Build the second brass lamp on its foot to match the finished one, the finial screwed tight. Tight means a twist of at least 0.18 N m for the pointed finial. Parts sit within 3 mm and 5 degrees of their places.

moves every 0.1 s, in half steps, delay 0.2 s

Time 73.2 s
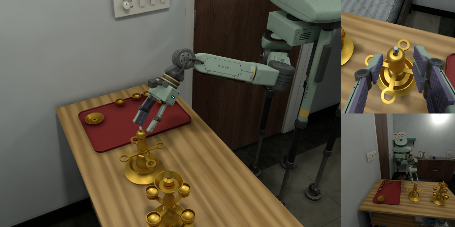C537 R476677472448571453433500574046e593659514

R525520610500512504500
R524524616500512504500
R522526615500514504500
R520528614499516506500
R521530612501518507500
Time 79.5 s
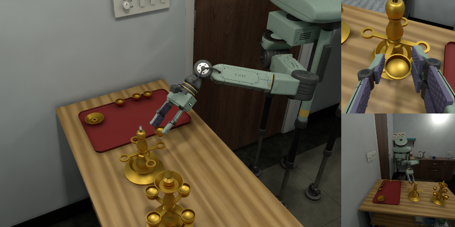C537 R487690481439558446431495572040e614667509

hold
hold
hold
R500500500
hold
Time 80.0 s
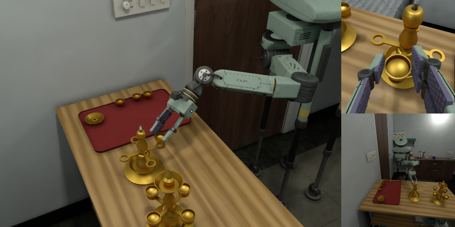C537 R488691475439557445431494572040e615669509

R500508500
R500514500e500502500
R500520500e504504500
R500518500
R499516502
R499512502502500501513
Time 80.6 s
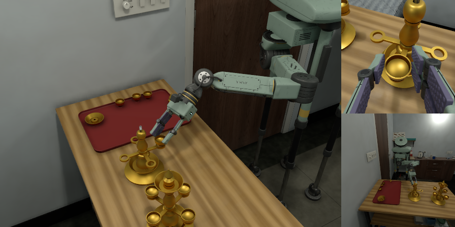C537 R488694475439557445431495572040e615669509

R500506500
hold
hold
hold
hold
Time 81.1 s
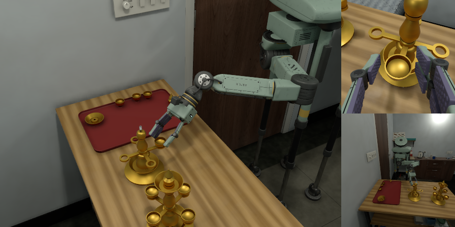C537 R488696475439557446431494572053e615671509

R507488508
R515476516
R515472529
R512478544500502500500
R505486567499506497500
R501488589501508498500
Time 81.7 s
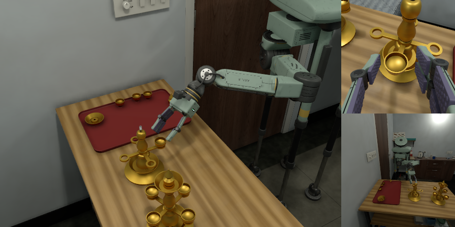C537 R490692479439557446431494572053e617669509

R498492606501510498500
R498496610501510498500e494478504
R497496612501512498500
R497498612501516498500
R495506613504520497500
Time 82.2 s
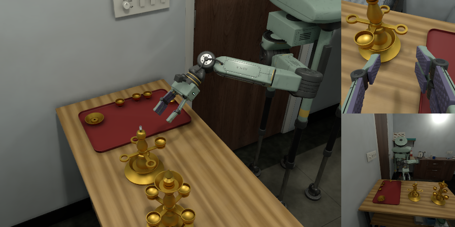C537 R491689503435558451436495577053e617665510

R490514613504524497500
R486520613501524498500e474502499
R485524608500522500500e466500501
R485522608500518500500e456496503
R486520607500516500500e446496505
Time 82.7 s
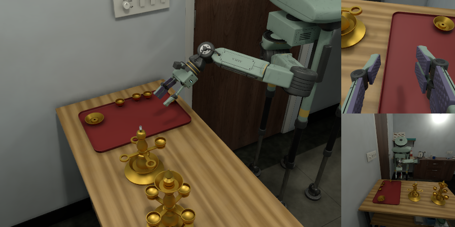C537 R489692532428559464452495587053e612663510

R486520611500514500500e439496506
R485520608500514500500e433498510
R485522608499514502500e429498514
R485520608499514502500e424498519
R484520601501512503500e424498523
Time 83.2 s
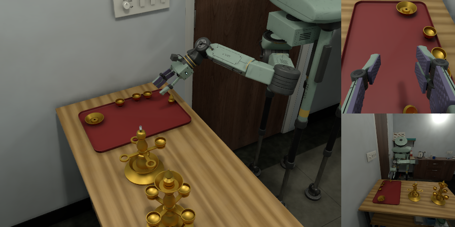C537 R485697560424559473464495593053e598662512

R484520592501510503500
R487518565499508502500
R490516540
R492508516
hold
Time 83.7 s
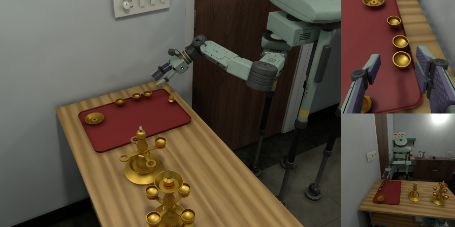C537 R482702583420557480472495596053e580662518

R500500500
hold
R498502499
R490512497
R480526495
R469542492
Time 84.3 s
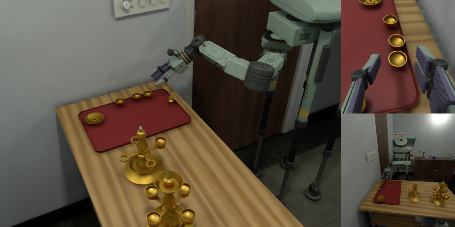C537 R481703584420557480473495596053e577663519

R462550491
R462546491500502500500
R470538492
R480524495
R488516497
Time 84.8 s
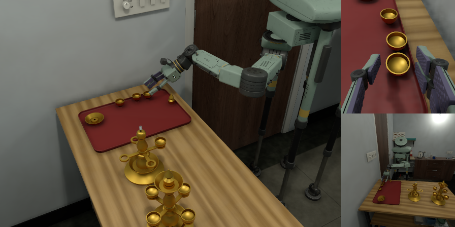C537 R473714582420557481473495596053e573669519

R494506499
hold
hold
R500500500500500500475
Re499494502
hold
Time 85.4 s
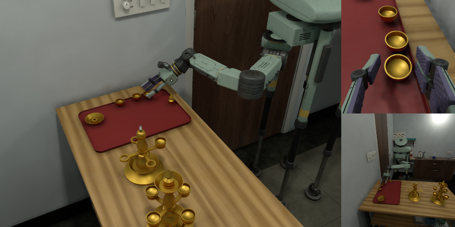C537 R470717581420557481473495596053e571672520

hold
hold
hold
hold
hold
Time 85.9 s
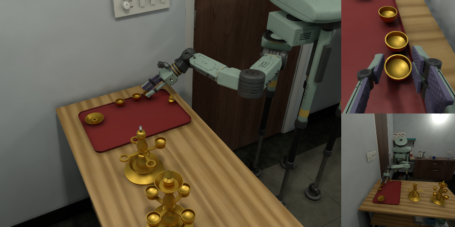C537 R470717581420557481473495596041e571671520

R502484501
R502464496
R502438483
R502426463500498500500e538458490
R505432434e560462482
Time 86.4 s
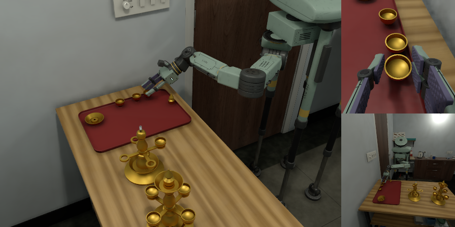C537 R471714581420557481473495596040e572670520

R506444410500494500500
R506456392500488500500
R505466389501480498500
R501476387501476498500
R495482386500474500500e527492495
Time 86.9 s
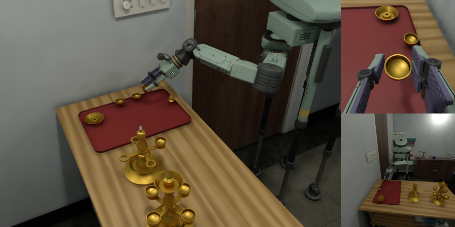C537 R471698563422558477469495595040e586662515

R491486385499478502500e525498494
R489488384499484502500e528504492
R490488387499490502500e528506492
R490488387499492502500
R490488387500494500500
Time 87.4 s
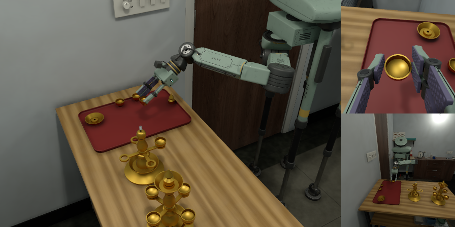C537 R470693534427558463452495587040e594662513

R490488387500494500500
R489490388499494502500
R490490387
R491494394499496502500
R492494401
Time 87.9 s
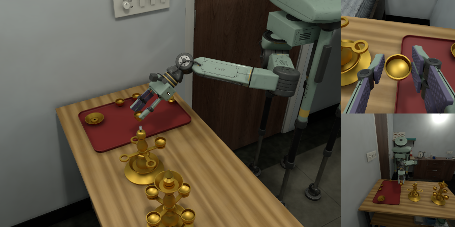C537 R467691504430558459447494584040e598664512

R494500430
R497506456497498501500
R498506481
hold
hold
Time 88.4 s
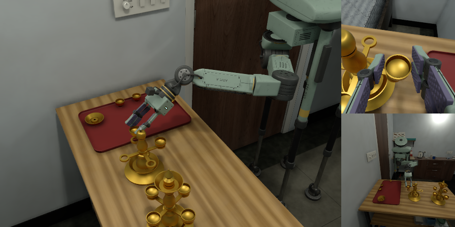C537 R465690483430557458445494583040e598668511

hold
hold
R500508500e502494501
R497516501
R498520499
R500518500
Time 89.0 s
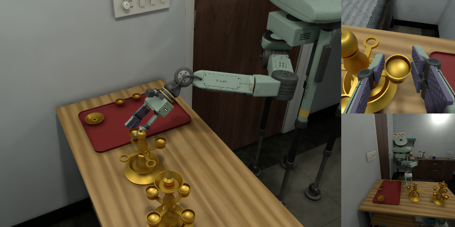C537 R465692482430557457444495583040e597668511

R502516501
R500512500498500499512
hold
R500502500
hold
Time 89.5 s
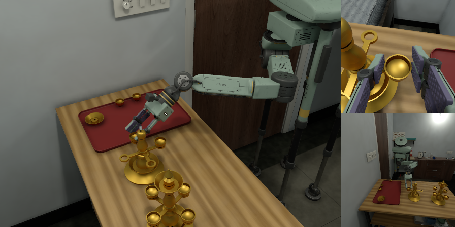C537 R465696482430557457445496583042e598669511

hold
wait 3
R508486506
R516476512
R520470527
R517478544502502501500
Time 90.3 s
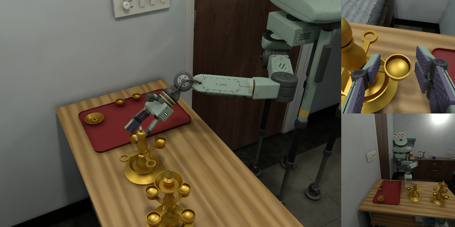C537 R465695482430557456445496583053e598669511

R514484569501506498500
R510490589501508498500
R510492605501508498500
R510496609501510498500
R510500613501516498500
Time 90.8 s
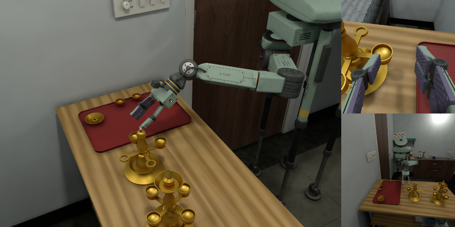C537 R470690497429557459447496585053e602665511

R509508611503522499500e506494501
R504516611502522501500
R500522611500520500500
R496526614500514500500
R495524611500510500500
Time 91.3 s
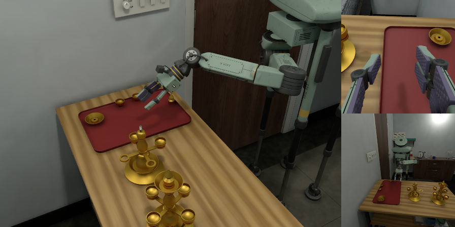C537 R472691525424558470460495591053e603663511

R495522613502508501500e450496511
R494522610500506500500
R493522607500506500500
R494522610
R493522601500504500500
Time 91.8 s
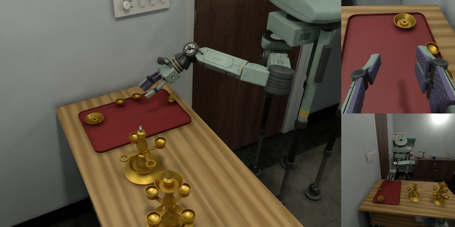C537 R471697553422557476468495595053e592663513

R492520594500504500500e430496531
R490520566e449498522
R491514538e465502517
R495510515e487504505
R497504505
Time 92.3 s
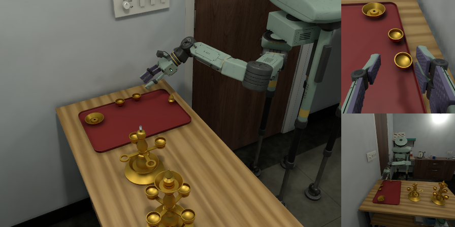C537 R470702578421557479471495596053e575663520

hold
hold
R490512497
R478526494
R467542491
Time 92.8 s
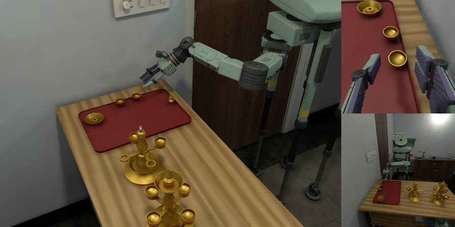C537 R469703580421557479471495596053e573663521

R460550490
R462546491
R470536492
R481524493
R490516497
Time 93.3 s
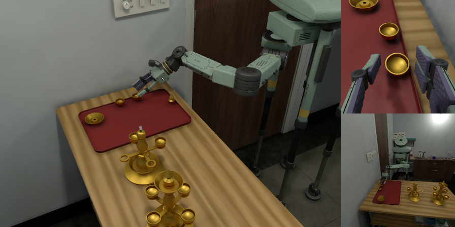C537 R460714578421557479471495596053e568670522

hold
R498502499
hold
R500500500500502500475
hold
R500500500500500500500
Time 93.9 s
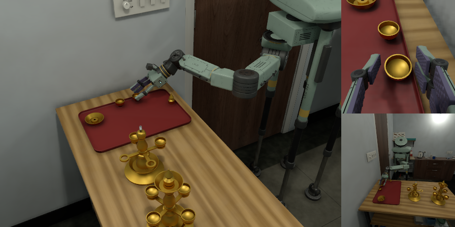C537 R458717577421557479471495596053e566673523

hold
hold
hold
hold
hold
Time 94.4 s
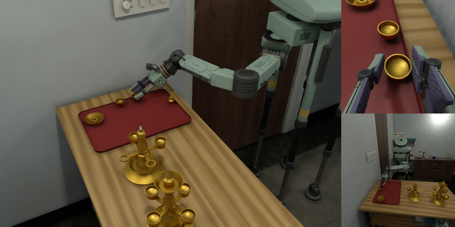C537 R458717577421557480472495596040e567673522

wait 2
R500484500
R502468496e506476501
R507460477500498500500e521472493
R513464451e540478482
R519464423501496498500e560480471
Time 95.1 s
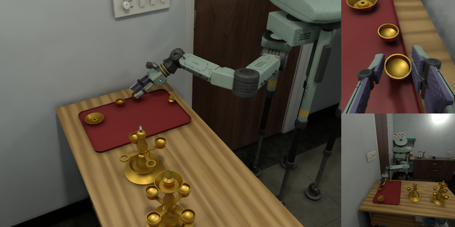C537 R458714577421557480472495596040e567671522

R525460401501494498500e573482469
R529460394500492500500e578482471
R529460390500492500500e578482476
R530462392500492500500e573480482
R530462392500492500500
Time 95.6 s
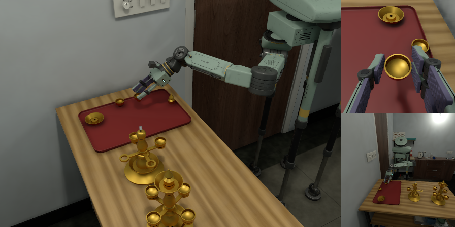C537 R463704557422558477468495594040e582665516

R531462390500492500500
R532464391501490498500
R532464391500490500500
R534466392500490500500
R535466390500490500500e552490498
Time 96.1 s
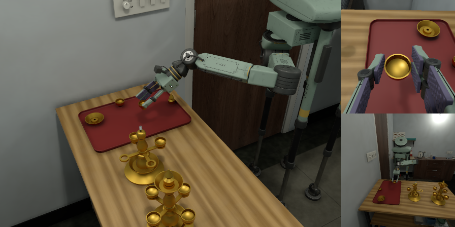C537 R471695529424559471461495592040e601662512

R538466389498490499500e547490500
R538468394498490499500e539492501
R538470394500488500500e535496501
R536470393499486502500e529500500
R538472389499486502500e524502501
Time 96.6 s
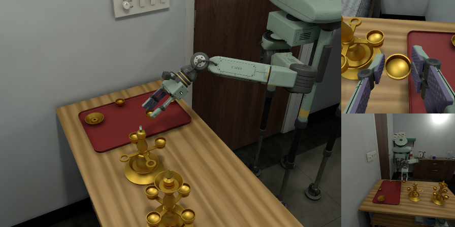C537 R480686501427559465453495588040e613660511

R536480389499486502500e518504500
R531484384499486502500e507506499
R514498387497486501500e488510497
R497512396497486501500
R469534416499488502500
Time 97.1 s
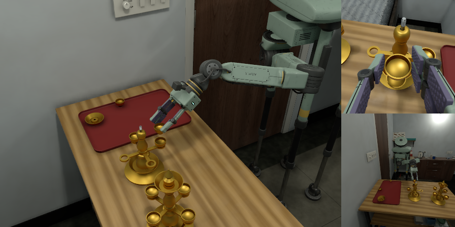C537 R489680472431558457443494582040e619661511

R453548437499492502500
R454550467
R469538485
R486520498
R495506502
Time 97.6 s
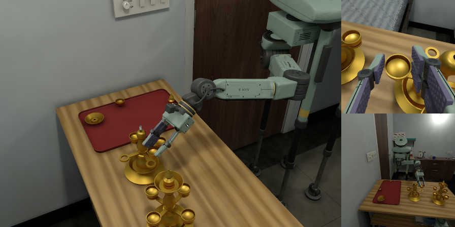C537 R482688452435558451437494577040e607667510

hold
hold
hold
hold
R500508500
R500516500
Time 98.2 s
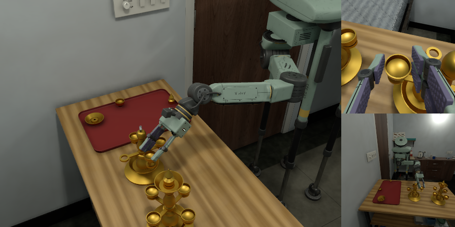C537 R480691452435557451437495577040e605669510

R500522500
R500520500
R500516500498500499500
R500512500498500499513
R500506500500500500500
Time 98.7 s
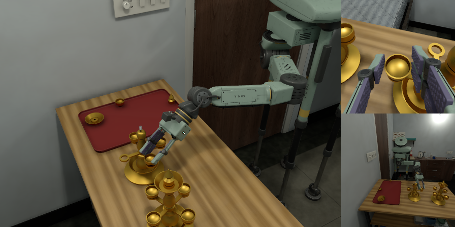C537 R480695452435557451437495577040e606670509

hold
hold
hold
hold
R507488508
R519474516
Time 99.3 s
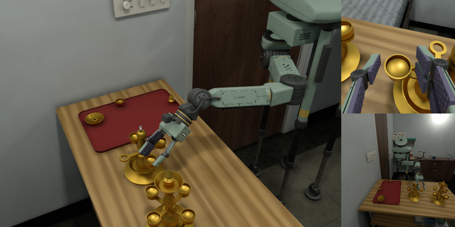C537 R480696452435557450437495577053e606671509

R539462525
R554462535501502498500
R561466558501506494500
R553472583502510492500
R538484605503512490500
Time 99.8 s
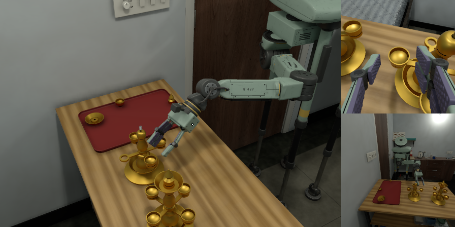C537 R489689458435558451437495578053e614667509

R521494612503514488500
R504500617503516488500
R494504619503516488500e500470509
R486508616503516488500e488470507
R483508618503516488500
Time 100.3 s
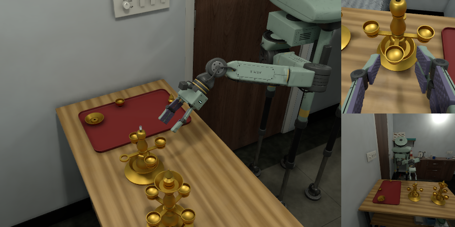C537 R495686485435564459447499585053e625660512

R478510618503518488500
R476512615503518490500
R475512612504516491500e454502498
R473512616504516491500e446518492
R472514613503518493500
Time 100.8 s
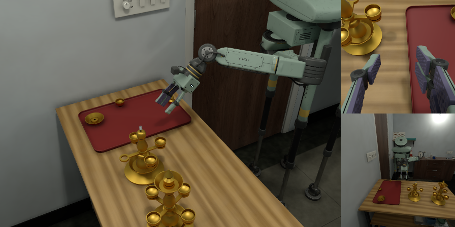C537 R491688515436570470459502591053e619654513

R472516613503518493500
R473516611502516492500
R469516614503516493500
R469518611503516495500
R469520610503516495500
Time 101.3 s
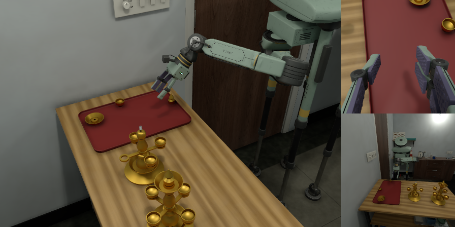C537 R484692544437575481473502596053e604654514

R470520612502514496500e416526513
R473520611504512497500e414532516
R477518611504508497500e418512527
R482514611
R487510609500502500500
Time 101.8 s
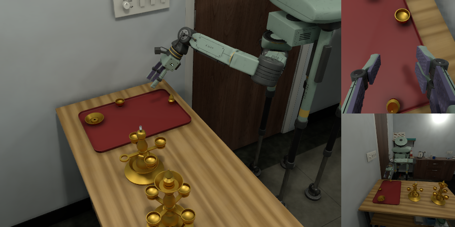C537 R477697573438578490485501599053e584657518

R491510598
R494504577
R497502552e462506524
R499502521e479518507
hold
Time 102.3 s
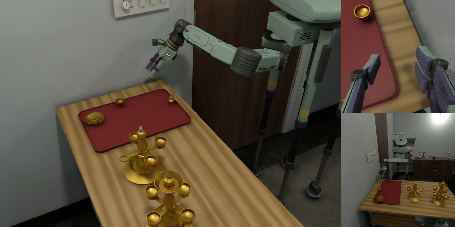C537 R474699597439578490486501599053e566653529

R500500500
hold
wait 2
B501501500
B502504500
B504510500
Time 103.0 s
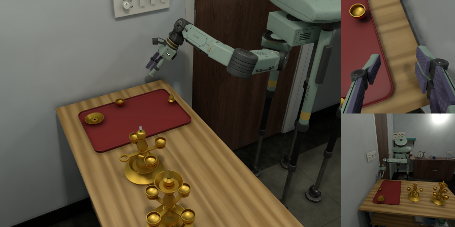C537 R474699599439578491486501599053e563655530

B507516500
B509522500
B512527500
B513530500
B515534500
